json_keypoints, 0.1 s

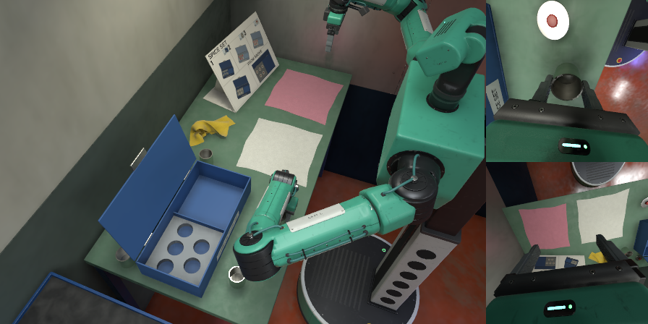R 413 -405 1288, 0 0 -100, 0 100 0, 110. L 409 164 905, -1 1 -100, -100 0 1, 55. Base. Camera 261 881 2135, 23 -58 -78, -93 -36 -1
{"right": {"points": [413.1, -405.8, 1407.7, 412.8, -470.5, 1287.5, 412.9, -340.5, 1287.8]}, "left": {"points": [409.8, 162.9, 1025.1, 371.7, 163.8, 905.3, 446.6, 163.5, 904.9]}, "base": [0.0, 0.0, 0.000]}

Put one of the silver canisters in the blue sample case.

{"right": {"points": [412.8, -405.7, 1407.8, 412.5, -470.6, 1287.7, 412.6, -340.6, 1287.9]}, "left": {"points": [411.0, 164.1, 1049.8, 375.8, 165.0, 930.0, 444.8, 164.7, 929.6]}, "base": [0.0, -0.1, 0.000]}
